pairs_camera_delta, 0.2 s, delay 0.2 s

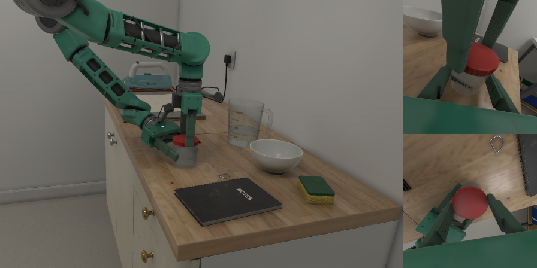R -41 14 981, -7 94 32, 22 33 -92, 72. L -44 57 993, 68 52 -52, -69 19 -70, 67. Base. Camera 408, 7 -94 -32

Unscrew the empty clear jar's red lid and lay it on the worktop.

R: position x=+0 y=-1 z=+0 rotation rx=+4.3 ry=-54.0 rz=-18.5 grip=-9 | L: position x=+2 y=+0 z=+0 rotation rx=-0.3 ry=-0.2 rz=+0.3 grip=-9 | base forward=+0 left=+0 turn_left=+0.0
